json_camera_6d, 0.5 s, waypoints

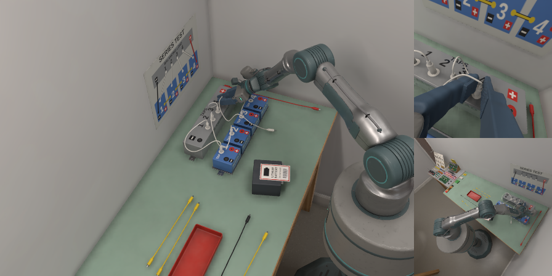R 62 -175 1940, -76 26 60, 24 -74 63, 10. Camera 1447, -7 -66 -75
{"arm": {"position": [0.062, -0.175, 1.940], "rotation": [-0.607, -0.620, -0.498, 0.239, -0.739, 0.629], "gripper": 0.010}}

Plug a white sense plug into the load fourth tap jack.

{"arm": {"position": [0.062, -0.176, 1.940], "rotation": [-0.610, -0.620, -0.494, 0.241, -0.739, 0.629], "gripper": 0.022}}
